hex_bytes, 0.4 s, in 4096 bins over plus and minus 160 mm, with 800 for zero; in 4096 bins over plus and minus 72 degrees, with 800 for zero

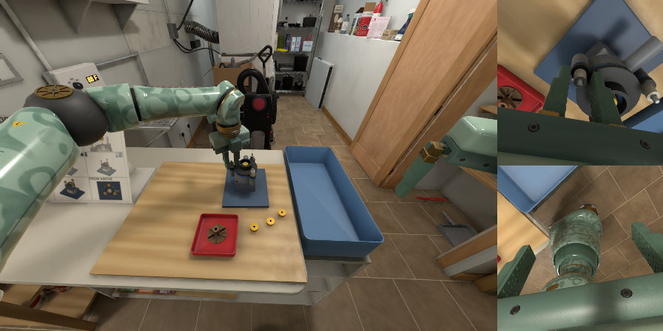R 310 209 155, 0 100 0, 88 0 -47, 110. L -56 358 425, -1 100 1, 87 0 50, 23. Camera 493, 0 65 76, 100 0 0

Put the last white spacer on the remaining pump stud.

8008008008008008000007FF7F67A4800800800CA4
